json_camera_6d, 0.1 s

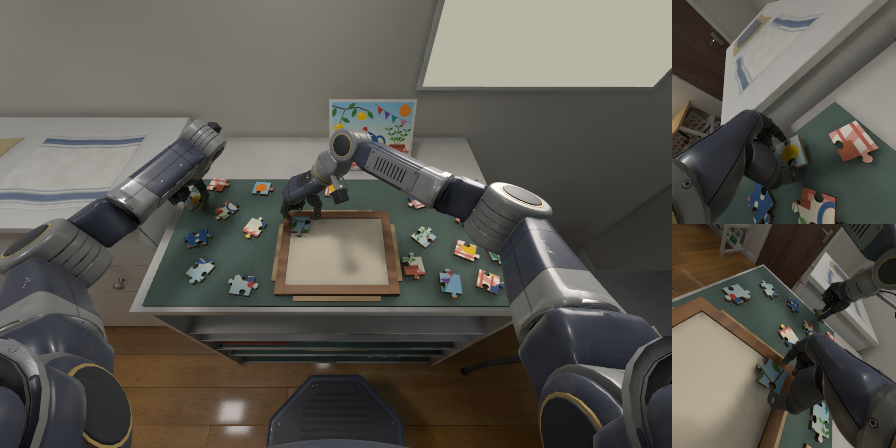R -87 -19 689, -3 59 81, -100 3 -6, 33, tips 15 14 125, 15 79 125, 6 44 74, -10 40 66, -21 39 59. L -388 -68 730, -2 58 81, 100 8 -3, 27, tips 15 -17 125, 15 -75 125, 6 -44 68, -10 -41 61, -21 -40 56. Base. Head 0 54. Camera 606, 0 -58 -81
{"right": {"position": [-0.087, -0.019, 0.689], "rotation": [0.061, 0.808, -0.586, -0.998, 0.034, -0.058], "gripper": 0.033, "thumb": [0.015, 0.014, 0.125], "index": [0.015, 0.079, 0.125], "middle": [0.006, 0.044, 0.074], "ring": [-0.010, 0.040, 0.066], "little": [-0.021, 0.039, 0.059]}, "left": {"position": [-0.388, -0.068, 0.730], "rotation": [0.082, -0.809, 0.582, 0.996, 0.079, -0.030], "gripper": 0.027, "thumb": [0.015, -0.017, 0.125], "index": [0.015, -0.075, 0.125], "middle": [0.006, -0.044, 0.068], "ring": [-0.010, -0.041, 0.061], "little": [-0.021, -0.040, 0.056]}, "base": [0.000, 0.000, 0.000], "head": [-0.002, 0.942]}

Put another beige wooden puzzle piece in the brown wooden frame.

{"right": {"position": [-0.056, -0.019, 0.678], "rotation": [0.061, 0.807, -0.587, -0.998, 0.034, -0.057], "gripper": 0.033, "thumb": [0.015, 0.014, 0.125], "index": [0.015, 0.079, 0.125], "middle": [0.006, 0.044, 0.074], "ring": [-0.010, 0.040, 0.066], "little": [-0.021, 0.039, 0.059]}, "left": {"position": [-0.376, -0.072, 0.717], "rotation": [0.253, -0.785, 0.566, 0.967, 0.218, -0.131], "gripper": 0.012, "thumb": [0.015, -0.021, 0.124], "index": [0.015, -0.072, 0.124], "middle": [0.006, -0.044, 0.069], "ring": [-0.010, -0.040, 0.062], "little": [-0.021, -0.040, 0.055]}, "base": [0.000, 0.000, 0.000], "head": [-0.002, 0.942]}
